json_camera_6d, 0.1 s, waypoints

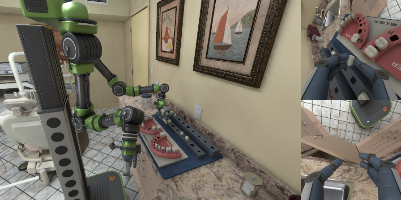R -85 299 602, -2 93 38, 12 -37 92, 41, tips 0 -29 146, 12 28 146, -12 28 147. L 105 137 1036, 20 88 -44, -67 45 59, 10, tips 0 14 144, 12 -13 146, -12 -14 146. Base. Camera 634, 1 -93 -37
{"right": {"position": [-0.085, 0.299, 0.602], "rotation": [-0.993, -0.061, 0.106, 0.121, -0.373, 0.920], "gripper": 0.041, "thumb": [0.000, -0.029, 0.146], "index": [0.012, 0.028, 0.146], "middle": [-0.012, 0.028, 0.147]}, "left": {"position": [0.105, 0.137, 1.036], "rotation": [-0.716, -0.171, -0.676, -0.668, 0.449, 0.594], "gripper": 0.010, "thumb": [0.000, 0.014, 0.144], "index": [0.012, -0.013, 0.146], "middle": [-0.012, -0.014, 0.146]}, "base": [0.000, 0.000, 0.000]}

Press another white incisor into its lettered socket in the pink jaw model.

{"right": {"position": [-0.084, 0.299, 0.601], "rotation": [-0.993, -0.055, 0.108, 0.121, -0.373, 0.920], "gripper": 0.041, "thumb": [0.000, -0.029, 0.145], "index": [0.012, 0.028, 0.147], "middle": [-0.012, 0.028, 0.146]}, "left": {"position": [0.065, 0.129, 1.042], "rotation": [-0.969, -0.075, -0.235, -0.246, 0.354, 0.902], "gripper": 0.000, "thumb": [0.000, -0.002, 0.137], "index": [0.012, -0.001, 0.141], "middle": [-0.012, 0.001, 0.140]}, "base": [0.000, 0.000, 0.000]}
